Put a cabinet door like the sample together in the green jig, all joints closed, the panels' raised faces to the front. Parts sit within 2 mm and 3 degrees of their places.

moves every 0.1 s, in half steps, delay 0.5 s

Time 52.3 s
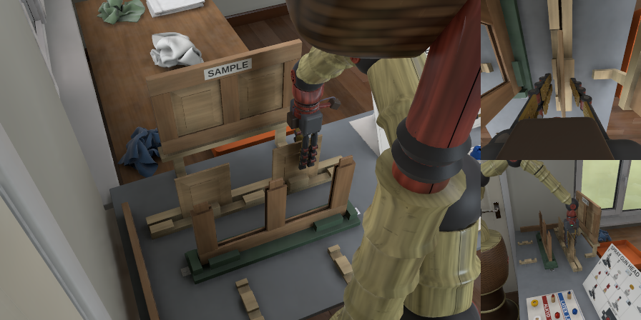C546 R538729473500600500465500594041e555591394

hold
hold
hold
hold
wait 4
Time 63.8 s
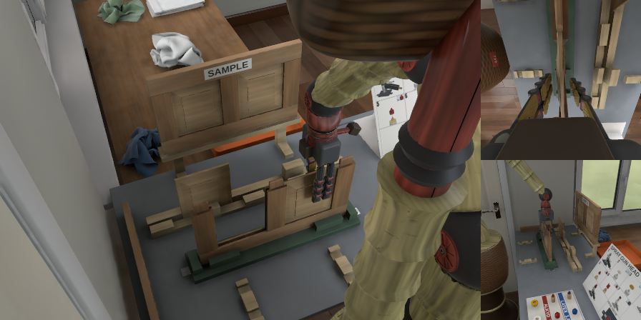C546 R542712432501600499464501593041e560570359

R425454516
R399490523
R391508524500500500500
R391512522
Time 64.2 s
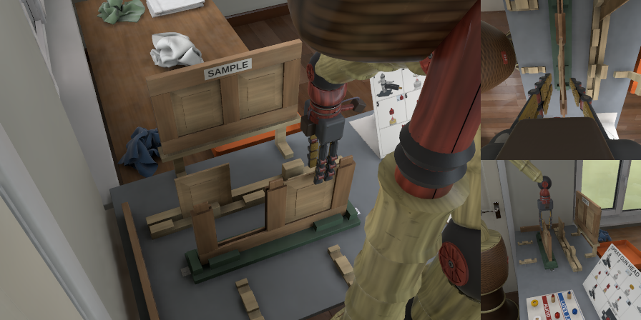C546 R541694432500600499464501593041e562566351

R391512518
R391510520
R393512522
R395522522
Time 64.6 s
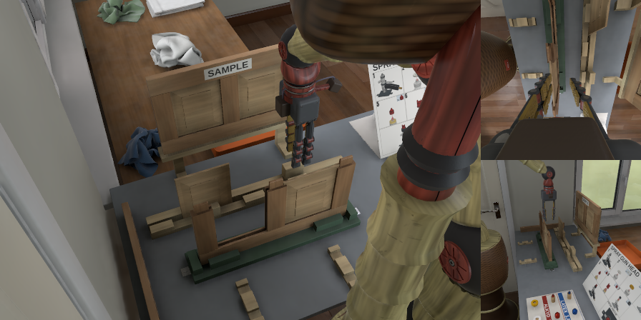C546 R522687437501600499464501593041e557566353

R397532522502500504500
R407544523
R421552524
R443550519
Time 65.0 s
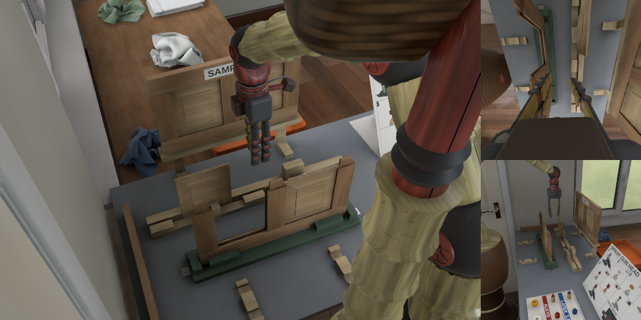C546 R500689441502600499464501593041e546570362

R463538512
R482520505
hold
R500498498
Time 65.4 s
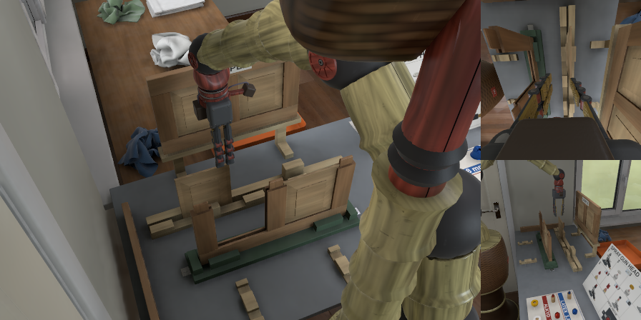C546 R480698446501600499464501593041e533579372

hold
hold
hold
hold
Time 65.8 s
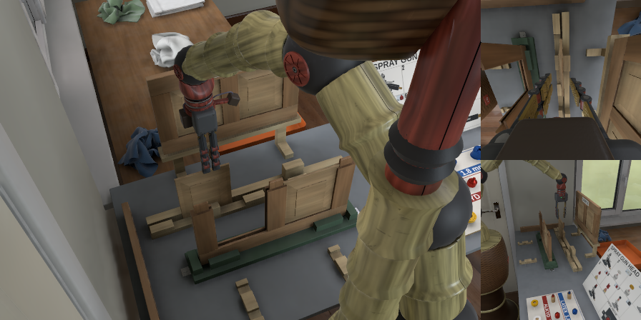C546 R474704448500600500464501593041e529583375

hold
hold
hold
R504496500
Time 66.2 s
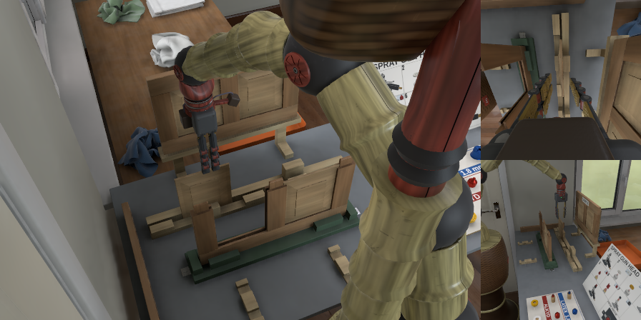C546 R474704448500600500464500593041e529583375

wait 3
R502516496
R502538496
R502560496
R502568498
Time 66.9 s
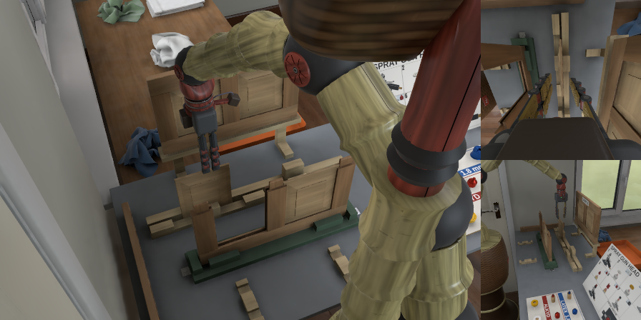C546 R474704449500600500464500593041e530583375

R504574496
R504570498
R504554498
R504536498
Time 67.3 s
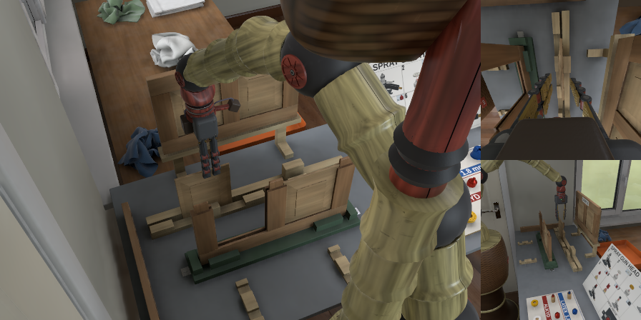C546 R474711448500600500464500593041e528586377

R502514498
hold
hold
hold
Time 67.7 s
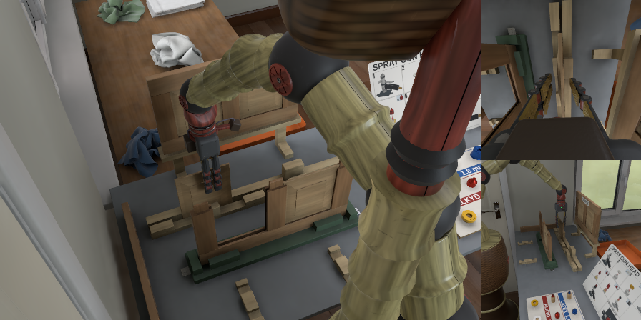C546 R474726448500600499464501593041e524592382

hold
hold
hold
R502498498500500500460
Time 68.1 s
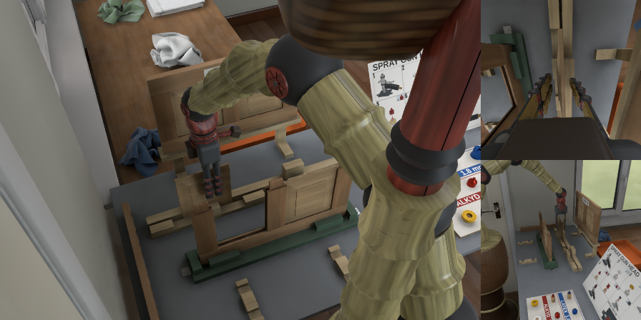C546 R474729448500600500464500593041e524593383

hold
hold
hold
hold
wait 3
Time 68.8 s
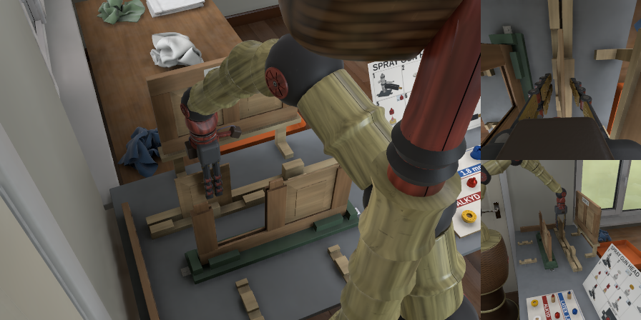C546 R474729448500600500464500593041e524593383

hold
hold
hold
hold
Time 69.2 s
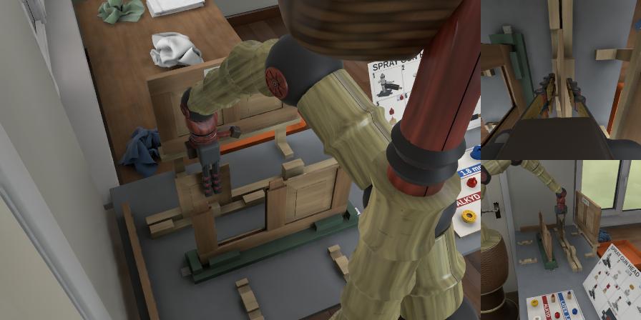C546 R474729448500600500464500593016e524593383

R504484498
R504464498
R502438498
R502416498
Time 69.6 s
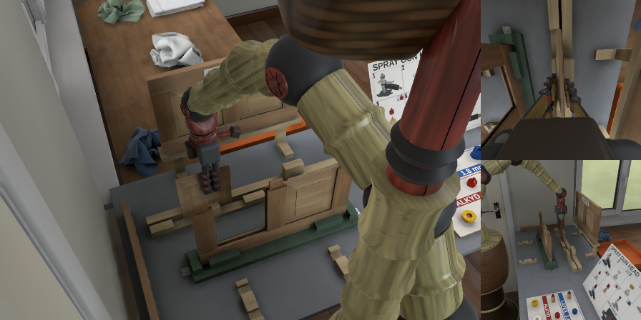C546 R474729448500600500464500593012e524593383

R502400498
R504396496
R508396494
R517396487
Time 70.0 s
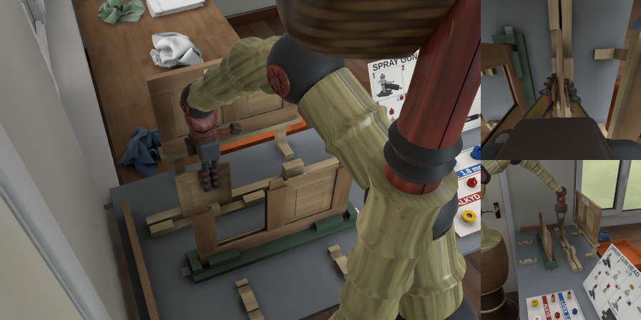C546 R474725448500600500464500593012e524592382

R527398477
R534398470
R538400466
R538400466
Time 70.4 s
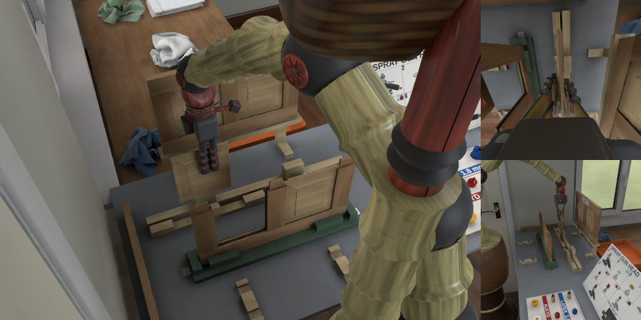C546 R475705448500600500464500593012e529584376

R538402466
R540406464
R545418452
R550434435
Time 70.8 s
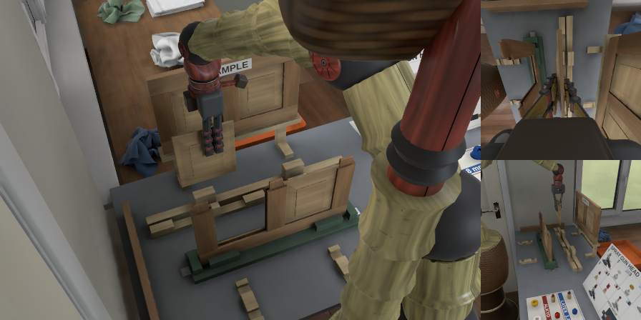C546 R480685443500600500464500593012e537574366

R550464423
R546492420
R538512434
R525516453
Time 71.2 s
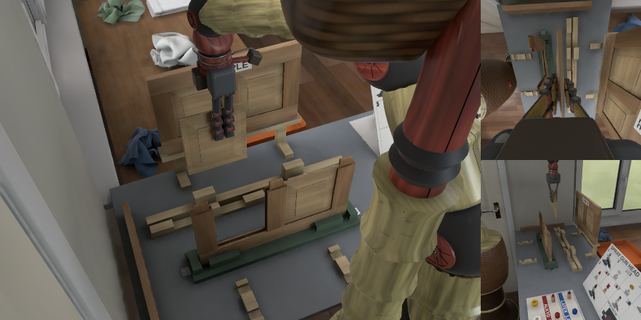C546 R489664434500600500464500593012e548565352

R513512475
R507508488
R504504496
hold
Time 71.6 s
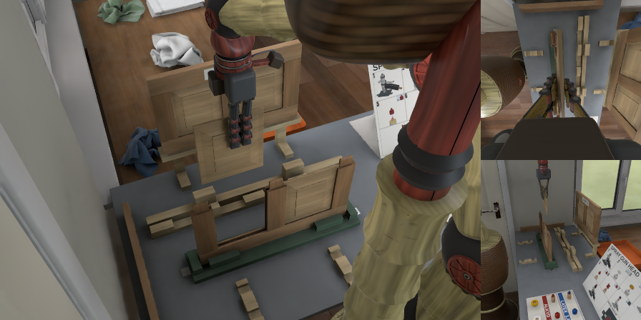C546 R498661418500600501464499593012e557560338

hold
hold
hold
hold
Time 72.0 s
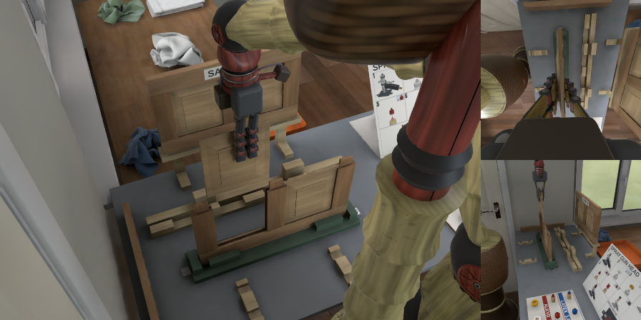C546 R499664415500600500464500593012e559560336

hold
hold
R502498498
R502502498
R504506498
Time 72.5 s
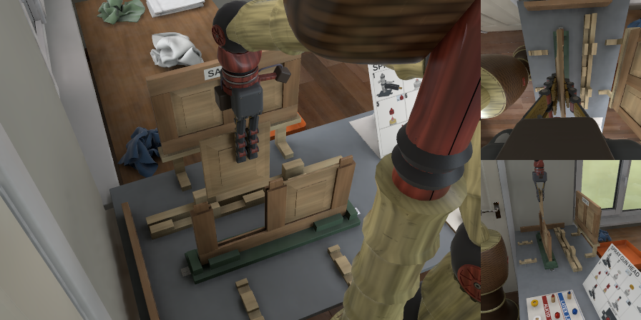C546 R499664415500600500464500593012e559560336

R504508500
R504508500
R502506498
R502506498
R502506498
R504506498
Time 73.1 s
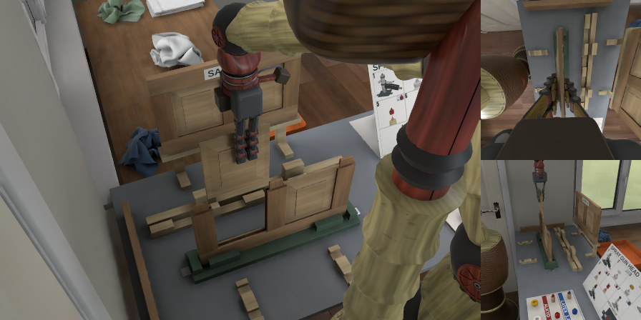C546 R499665415500600500464500593012e558561337

R504506498
R504506498
R502506498
R502506498
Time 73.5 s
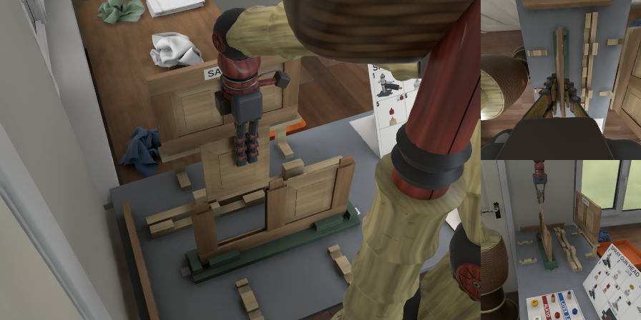C546 R499667415500600500464500593012e558561338

R502508498
R504508498
R504506498
R504506498
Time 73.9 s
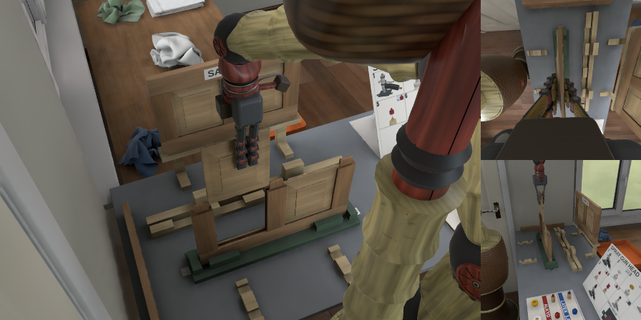C546 R499670415500600500464500593012e557561338

R502506498
R502506498
R502506498
R504504498
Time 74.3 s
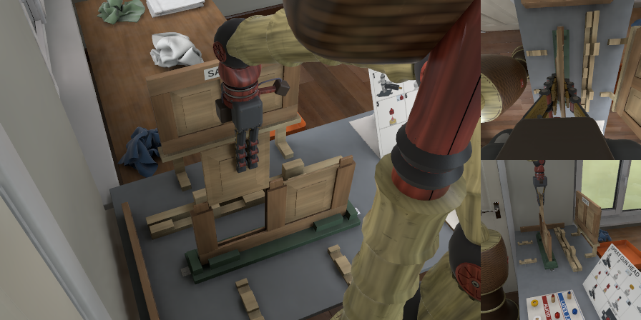C546 R499672415500600500464500593012e557561339

hold
hold
R502496498
hold
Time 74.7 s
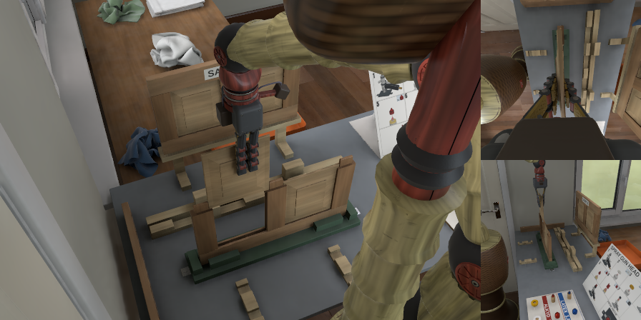C546 R499674415500600500464500593012e556562339

hold
hold
R504516498498500500500
R504538498
R502558498
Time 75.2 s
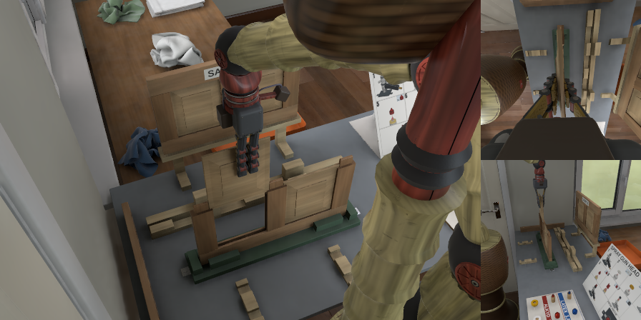C546 R499675415500600500464500593012e556562339

R502564498
R502568498
R504568498
R504568498
R504568496
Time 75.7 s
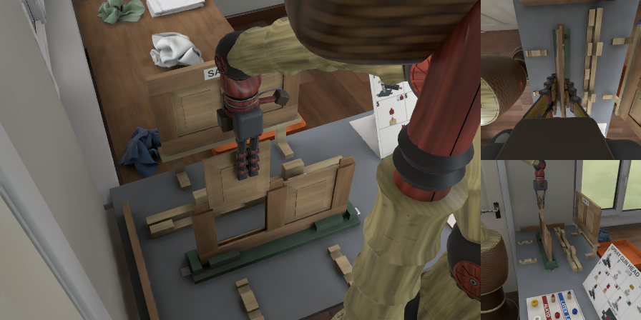C546 R499680415501600499464502593012e554563343

R502564498
R502558498
R502542498
R502526498
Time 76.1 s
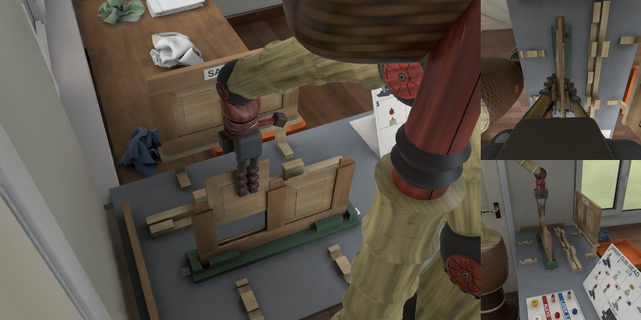C546 R499694416501600499464502593012e551566347

R502510498
hold
hold
hold
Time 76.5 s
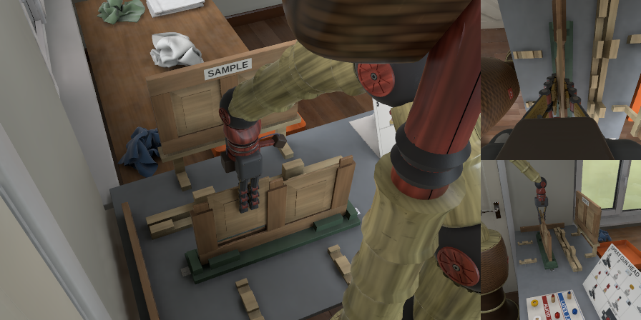C546 R499708415501600498464502593012e546570353

hold
hold
hold
R504498498
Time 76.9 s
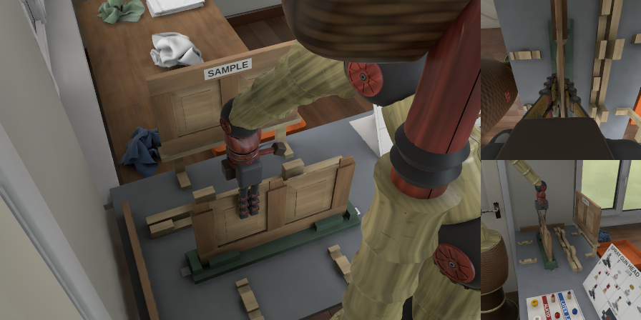C546 R499712415500600499464501593012e545571355

R504502498
R502504500
R502504500
R502504498
R504504498
R504504498
R502504498
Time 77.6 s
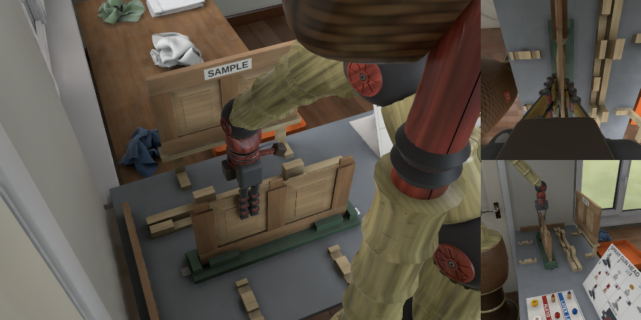C546 R499713415500600499464501593012e545571355

R502506498
R502506498
R502496498
hold
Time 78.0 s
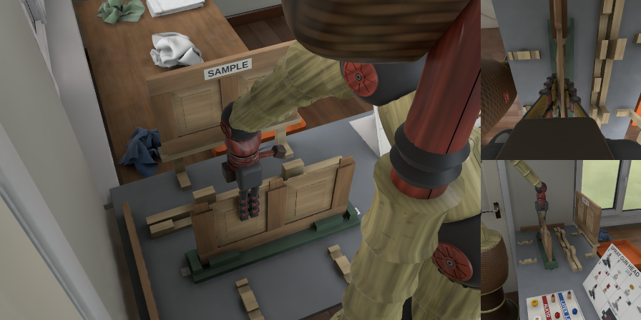C546 R499715416500600499464501593012e544572356

hold
hold
hold
hold
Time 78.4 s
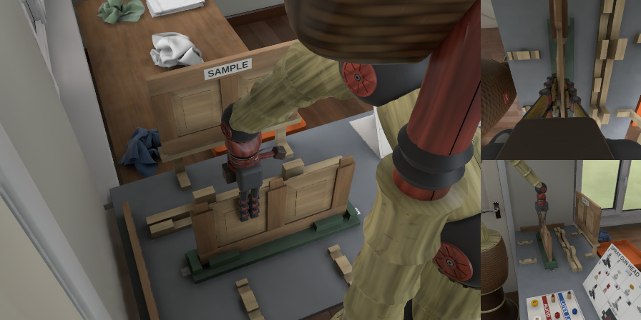C546 R499715415500600499464501593012e543573357

R502498498500500500536
hold
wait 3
R504496500
hold
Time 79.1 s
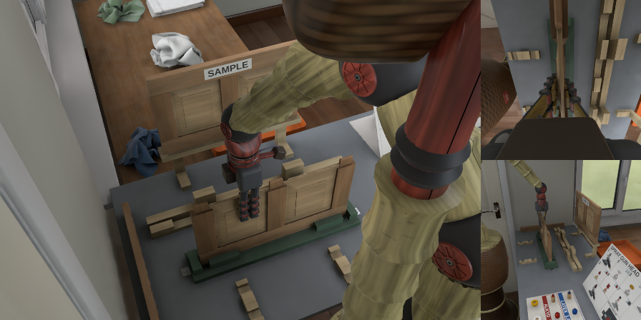C546 R499715415500600499464501593012e544572356

hold
R502496498
hold
hold
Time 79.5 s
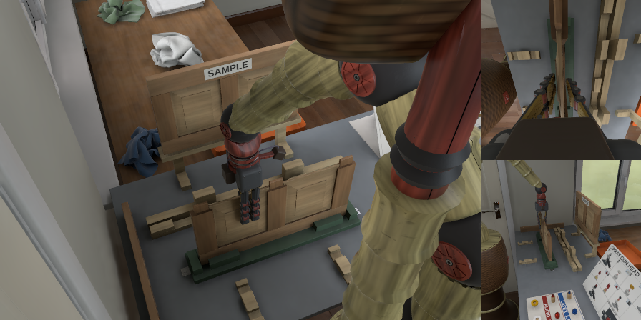C546 R499715415500600499464501593029e543573357

R502478498
R502454498
R502426498
R504406498
R498392500500502500500
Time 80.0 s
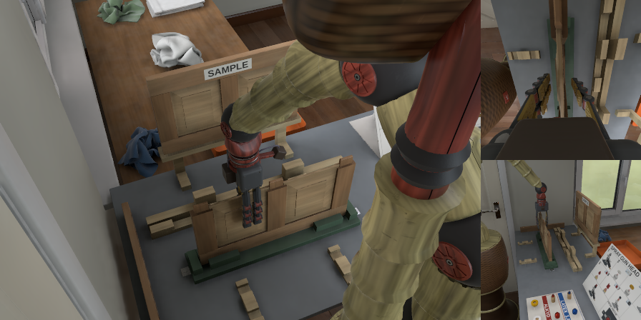C546 R499715415500600499464501593048e544572357

R490390497500506500500
R462416490498516500500
R435450484498528500500
R417480481498534498500
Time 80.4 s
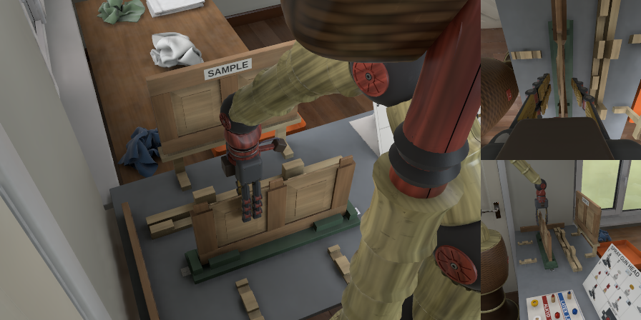C546 R499705415500600499464501593048e548568350

R413496479500538498500
R413500477500538500500
R415498477500538502500
R415498477500538502500
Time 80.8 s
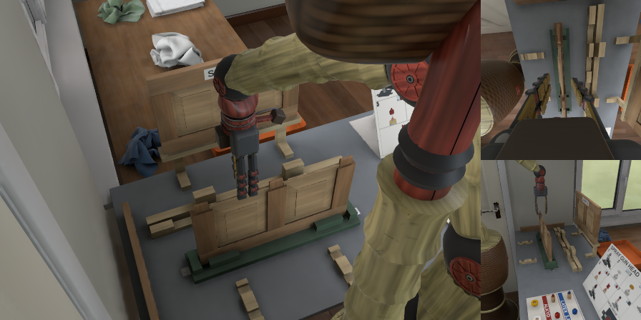C546 R494686414500600499472501596048e550564345

R415500477502538502500
R413502479502538502500
R415502479500538502500
R419506480500536502500
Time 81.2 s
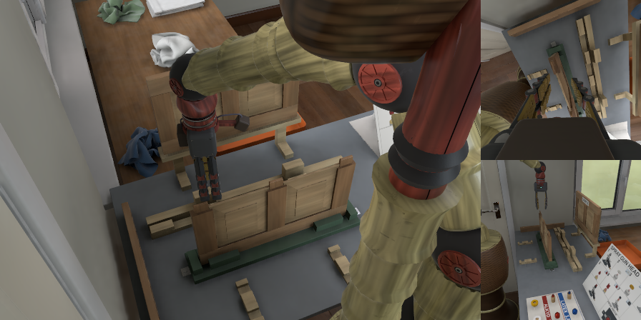C546 R475685410501600499499501600048e541567348

R427510480500536502500
R437520483500538502500
R445528485500538502500
R455540488502538502500
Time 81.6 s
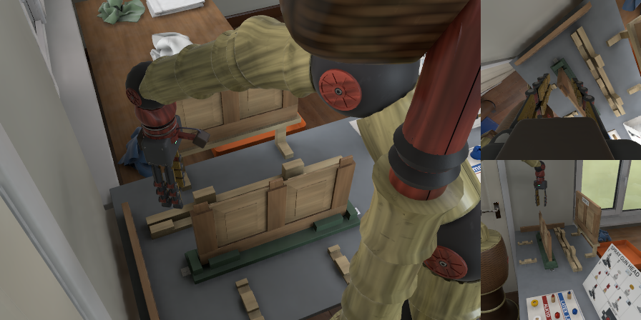C546 R456685406501600500526500596048e530571350

R462546490502538502500
R472556490500538502500
R480564493500536502500
R490576493500536502500
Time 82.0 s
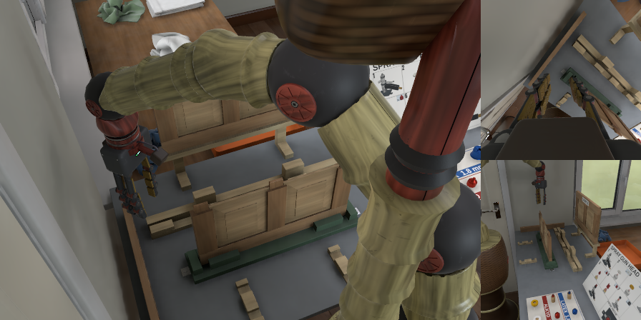C546 R442688403501600500548500588048e522575352

R494580496502538502500
R498580496502536502500
R498576496500534502500
R500560496500528502500
